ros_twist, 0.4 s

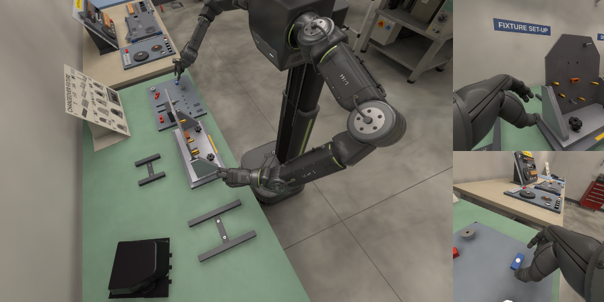R 453 -474 941, 47 5 -88, 4 -100 -3, 30, tips 13 10 104, 12 69 105, 5 36 62, -9 34 56, -18 33 50. L 446 313 1036, 30 -73 -62, -89 2 -46, 30, tips 12 -18 104, 20 -61 106, 5 -61 106, -8 -34 55, -18 -33 50. Base. Camera 522 691 1701, -14 -56 -82, -92 38 -11

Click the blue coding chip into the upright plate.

right_twist: {linear: {x: 0.001, y: 0.000, z: -0.003}, angular: {x: 0.00, y: 0.00, z: 0.00}}
right_gripper: {position: 0.031}
right_thumb: {thumb_x: 0.000, thumb_y: 0.000, thumb_z: 0.000}
right_index: {index_x: 0.000, index_y: 0.000, index_z: 0.000}
right_middle: {middle_x: 0.000, middle_y: 0.000, middle_z: 0.000}
right_ring: {ring_x: 0.000, ring_y: 0.000, ring_z: 0.000}
right_little: {little_x: 0.000, little_y: 0.000, little_z: 0.000}
left_twist: {linear: {x: 0.000, y: 0.000, z: 0.000}, angular: {x: 0.00, y: 0.00, z: 0.00}}
left_gripper: {position: 0.030}
left_thumb: {thumb_x: 0.000, thumb_y: 0.000, thumb_z: 0.000}
left_index: {index_x: 0.000, index_y: 0.000, index_z: 0.000}
left_middle: {middle_x: 0.000, middle_y: 0.000, middle_z: 0.000}
left_ring: {ring_x: 0.000, ring_y: 0.000, ring_z: 0.000}
left_little: {little_x: 0.000, little_y: 0.000, little_z: 0.000}
cmd_vel: {linear: {x: 0.000, y: 0.000}, angular: {z: 0.000}}
